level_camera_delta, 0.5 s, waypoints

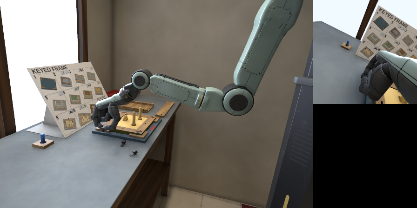R -190 345 770, -12 99 -12, -91 -6 41, 1, tips 22 40 128, 24 68 131, 8 52 79, -14 50 70. Base. Camera 374, 2 28 96, 100 -7 0

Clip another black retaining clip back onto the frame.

R562490561527496491499t500506498i501494497m500501498r500501498 B500500500
